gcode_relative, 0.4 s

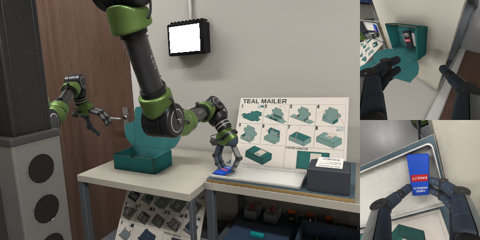R 548 -286 40, 0 0 -100, 26 96 0, 33, tips 0 -25 145, 12 26 146, -12 25 146. L 512 313 176, 23 -60 -76, 10 80 -60, 79, tips 0 49 145, 12 -47 147, -12 -48 147. Base. Camera -515 -710 418, 85 50 -16, 50 -87 -6

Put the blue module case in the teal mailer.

T1 G91 G1 X-2.0 Y45.6 Z51.0 A-0.1 B-1.6 C6.0 S18.3
T2 G91 G1 X0.0 Y0.0 Z0.0 A0.0 B0.0 C0.0 S79.9
